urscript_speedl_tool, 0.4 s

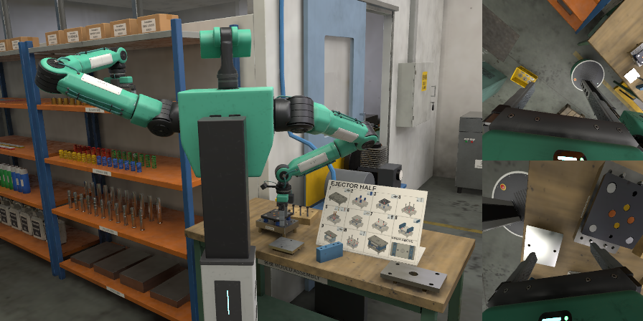R 165 655 1739, -1 100 0, 22 0 98, 110. L -525 131 1786, 0 100 0, 100 0 -10, 110. Base. Camera 773, -1 22 98, 100 4 0

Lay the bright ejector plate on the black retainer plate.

speedl(in_tool([-0.029, -0.103, 0.025, 0.00, 0.00, 0.71]), a=5) # right
rq_move(0) # right
speedl(in_tool([0.000, 0.001, 0.000, 0.00, 0.00, 0.00]), a=5) # left
rq_move(0) # left
set_base([0.000, 0.000, 0.000])
